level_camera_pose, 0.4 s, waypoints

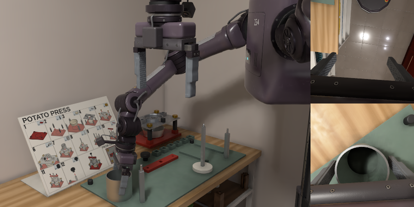R -133 558 1020, -20 98 -7, -30 0 95, 110. L 17 132 619, 0 100 0, 77 0 -64, 110. Base. Camera 615, 0 26 97, 100 1 0
R467640505480598493470500595110 L504533405500600500577500436110 B500500500

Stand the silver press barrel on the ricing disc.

R467640505480598493470500595070
